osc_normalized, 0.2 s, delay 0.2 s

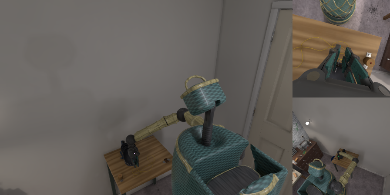R 636 184 105, -24 0 -97, 0 100 0, 16. Camera -470 522 1313, 82 -35 -45, -42 -91 -5

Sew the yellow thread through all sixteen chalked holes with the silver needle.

[-0.004, -0.003, 0.041, 0.000, 0.000, 0.000, 0.79]
